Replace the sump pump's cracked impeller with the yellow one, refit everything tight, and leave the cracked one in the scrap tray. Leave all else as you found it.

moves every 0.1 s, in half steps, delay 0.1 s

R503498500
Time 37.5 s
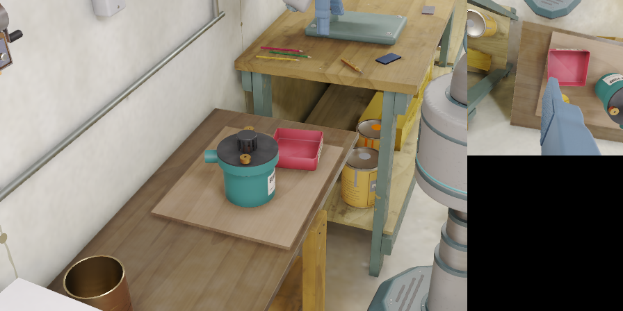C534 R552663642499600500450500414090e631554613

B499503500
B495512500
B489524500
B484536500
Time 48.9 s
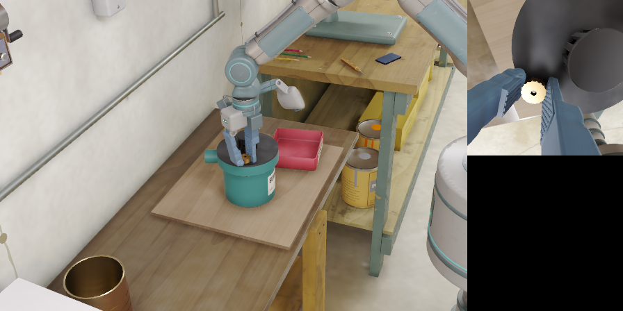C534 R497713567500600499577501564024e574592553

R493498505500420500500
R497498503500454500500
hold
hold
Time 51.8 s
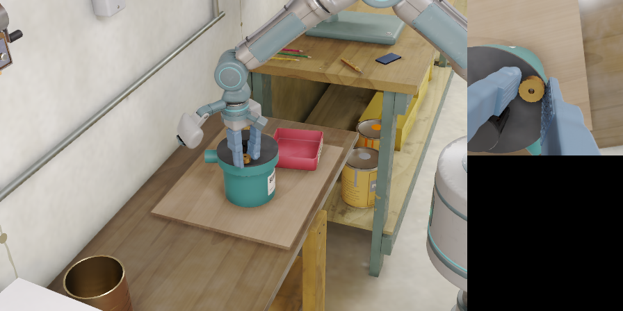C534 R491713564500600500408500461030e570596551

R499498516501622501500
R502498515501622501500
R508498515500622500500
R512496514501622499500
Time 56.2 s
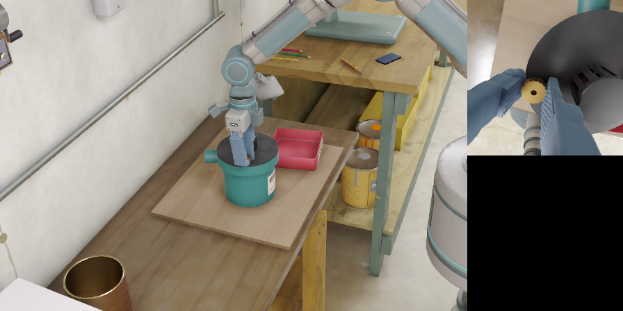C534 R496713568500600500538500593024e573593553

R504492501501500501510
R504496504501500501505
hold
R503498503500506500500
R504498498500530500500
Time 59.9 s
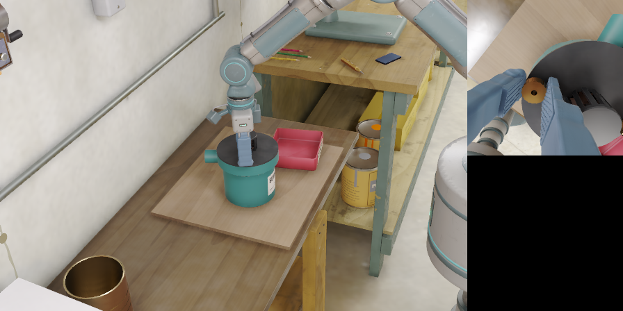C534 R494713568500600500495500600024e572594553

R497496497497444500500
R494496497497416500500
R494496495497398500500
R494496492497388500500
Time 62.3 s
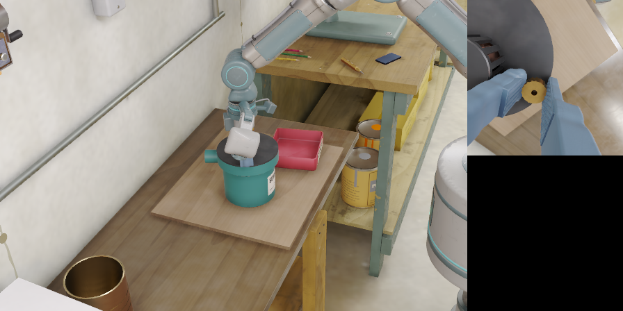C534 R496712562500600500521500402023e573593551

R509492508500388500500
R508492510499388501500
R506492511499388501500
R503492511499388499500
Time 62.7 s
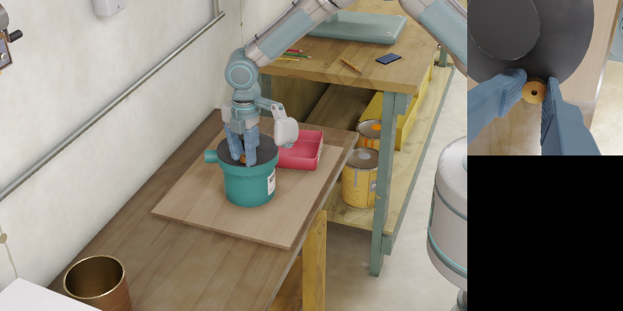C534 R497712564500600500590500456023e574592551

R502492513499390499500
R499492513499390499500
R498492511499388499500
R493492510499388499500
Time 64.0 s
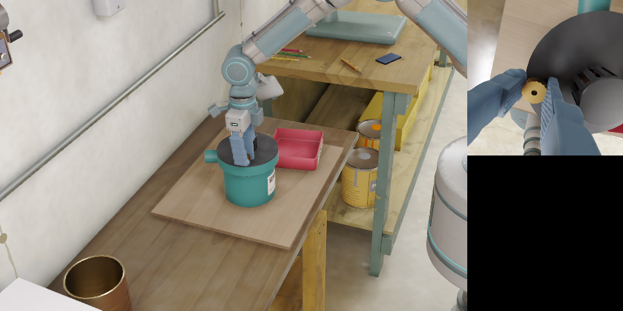C534 R496712568500600500537500593023e573593553

hold
R506498503500506500500
R508498500500532500500
R511498497500560500500
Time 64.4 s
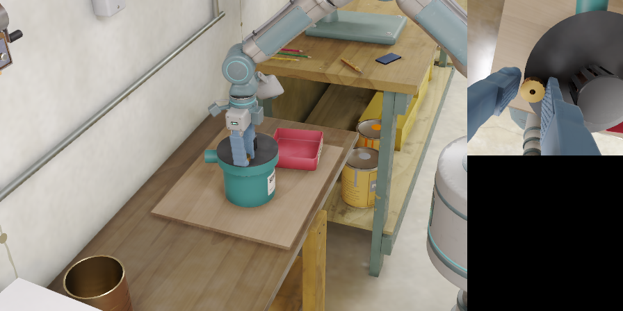C534 R496712568500600500538500592029e573593553

R512498492500590500500
R512498489500612500500
R512498487501622499500
R508498485501622499500
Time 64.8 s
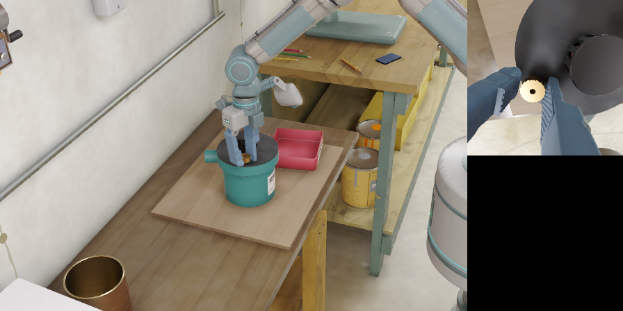C534 R498712567500600500583500555029e574592553

R503498484500622500500
R502498486500624500500
R499496486500624500500
R495498488500622500500
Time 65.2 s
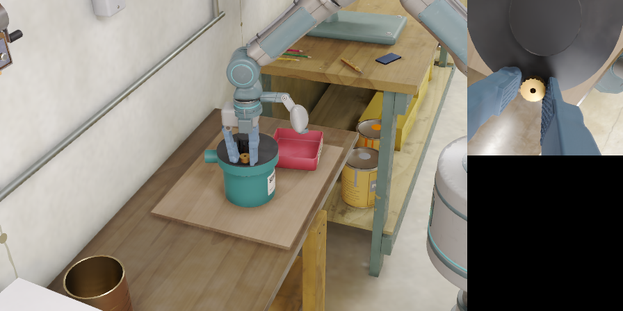C534 R498712563500600500591500460029e574591551

R491498489500622500500
R488498492500622500500
R487496496501622501500
R487496499501622501500
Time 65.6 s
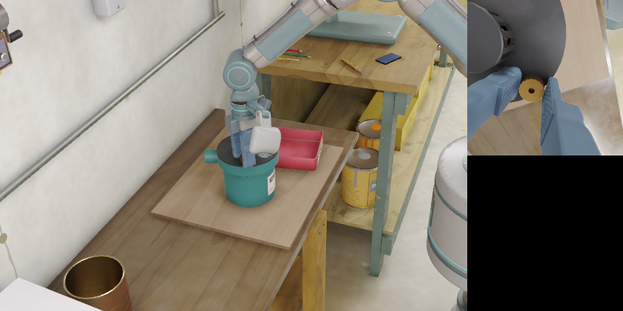C534 R496712561500600500538500407029e573593550

R487496502501624501500
R489496506501624501500
R491498510501622501500
R491498513501622501500
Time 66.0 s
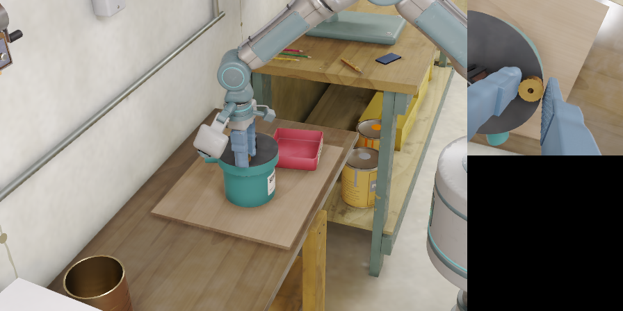C534 R493712562500600500452501412029e571594550

R494498513501622501500
R498496514501622501500
R501496514501622501500
R504496517501624501500
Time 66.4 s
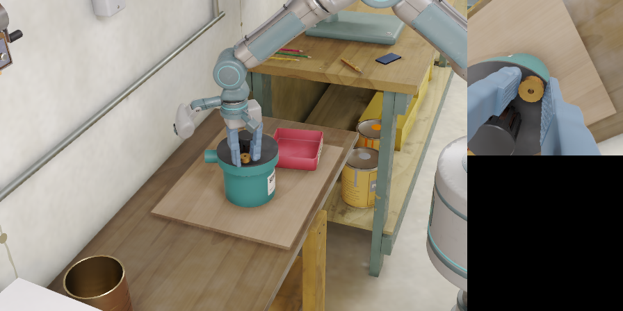C534 R491712565500600500400500492029e570596552

R508498515501624501500
R511498515501622501500
R513496512501622501500
R513496509500618500500
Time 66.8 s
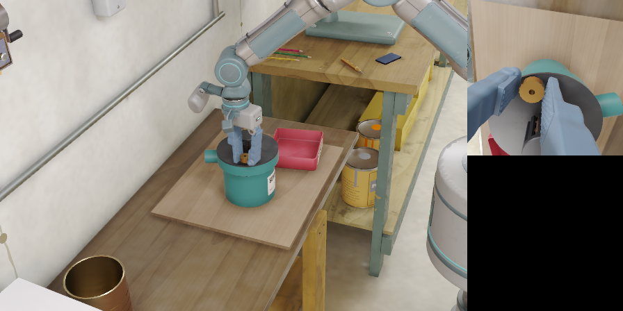C534 R492712567500600500424500565029e571595553

R516496503500602500500
R513498501501580499471
R510496498501546499500
R506498497
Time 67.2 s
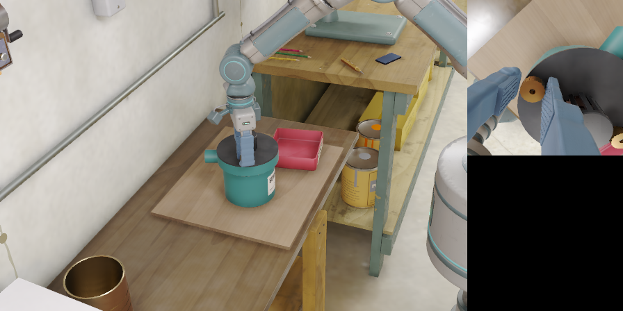C534 R494712568500600500487500599029e572594554

R504498498500502500500
R503498497500494500500
R500498497499472499500
R497498497497444500500
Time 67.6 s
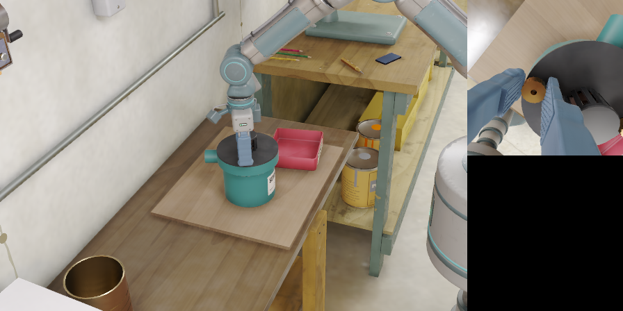C534 R494712568500600501494499600025e572594553

R496498496497416500500
R494498495497396500500
R494498492497388500500
R495498490497386497500
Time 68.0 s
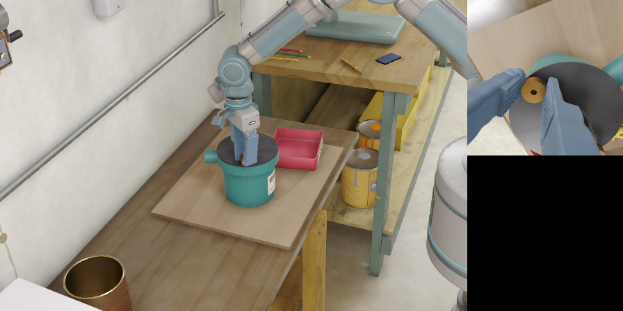C534 R493712568500600501443499582025e572595553

R499498489497386497500
R499498489497386500500
R502498489499388501500
R504496490497388500500
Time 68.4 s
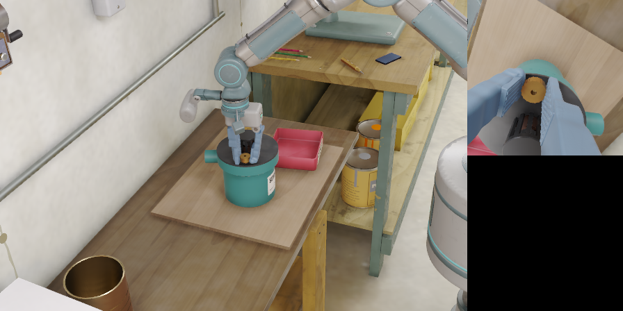C534 R492712565500600500401500513025e571595552

R507496490497386500500
R508496491497386500500
R511494491499388501500
R511492494500390500500
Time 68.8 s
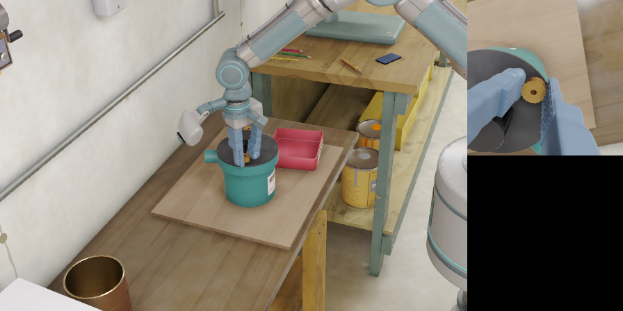C534 R493712563500600500429500429025e572594551

R511492497499404499500
R510492498499426499500
R507494501500458500500
R504494501500484500500
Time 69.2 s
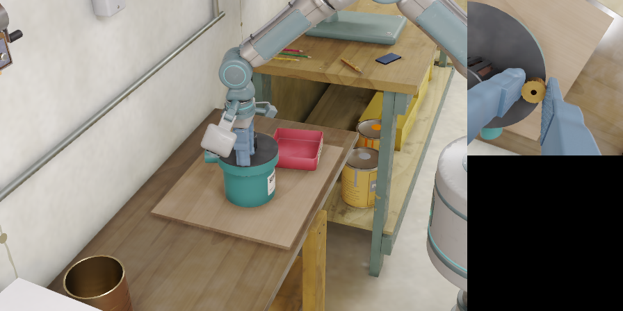C534 R494711562500600500480500402025e573593550

hold
hold
hold
hold
R504496501
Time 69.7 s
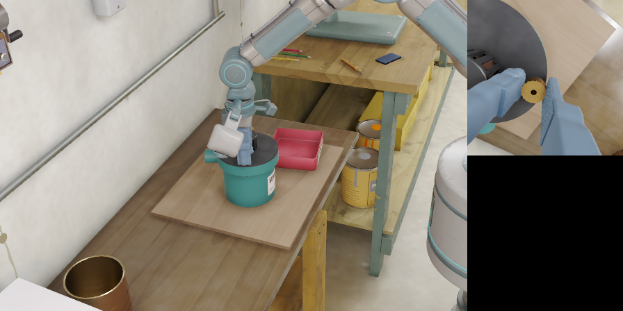C534 R494711562500600500487500401025e573593550

R504494501
hold
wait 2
R504484501
R506472497
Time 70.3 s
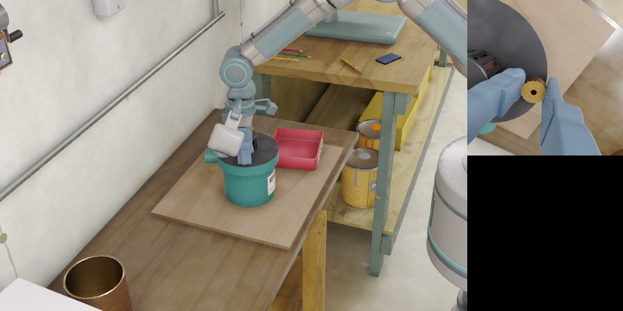C534 R494711562500600500487500401025e573593550

R510470480
R518480457500498500500
R528502431500494500500
R534526415500490500500
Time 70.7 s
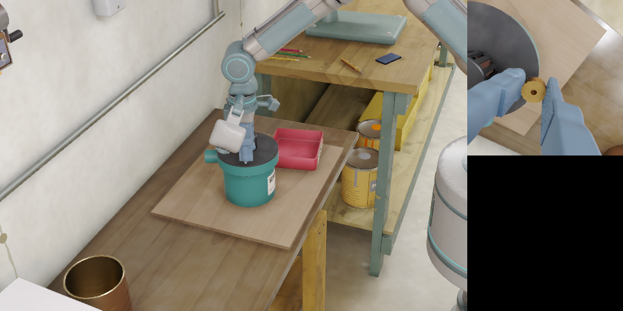C534 R497706556500600500488500401025e577589546

R533556419500490500500
R526578432500490500500
R520596451497492500500
R514602467497492500500
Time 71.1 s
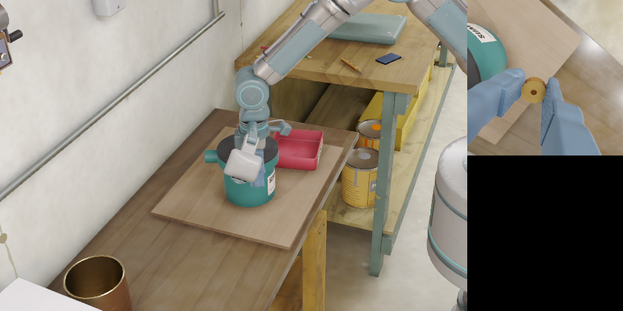C534 R502717541500600501494501400025e575590540

R512602481499492501500
R508596488499494501500
R505576494499496501500
R503554500500496500500
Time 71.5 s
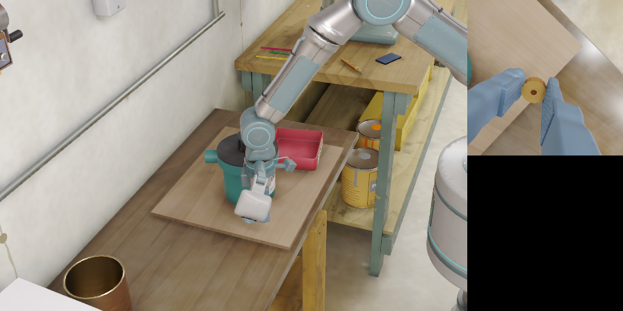C534 R504738536500600500499500400025e565601538

R501534501
R503522500
R503510500500500503500
hold
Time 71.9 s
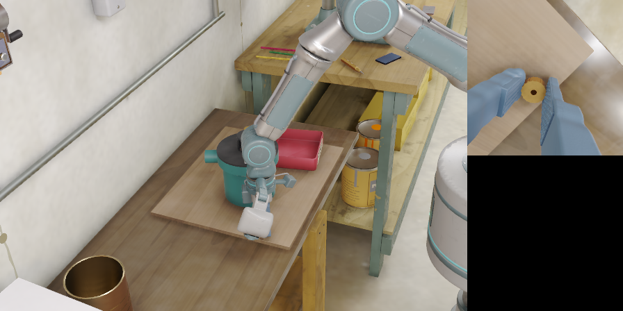C534 R504748536501600500501500400025e561607537

hold
R501496501
hold
R501496501
R503494500500500500510
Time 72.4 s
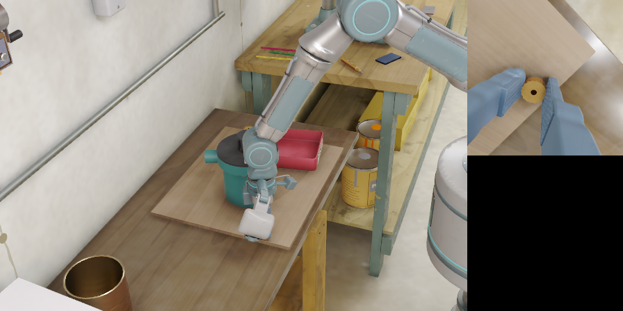C534 R504749536500600500501500400025e561607537

R503494500500500500508
hold
R501496501
R501494501
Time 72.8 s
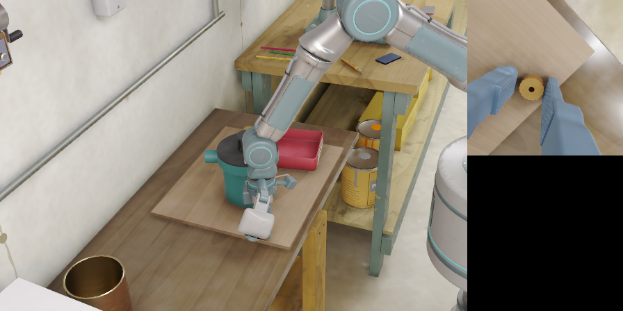C534 R504748536500600500501500400033e561607537

R503482497
R504466496500504500500
R503442497500520500500
R501422501500542500497
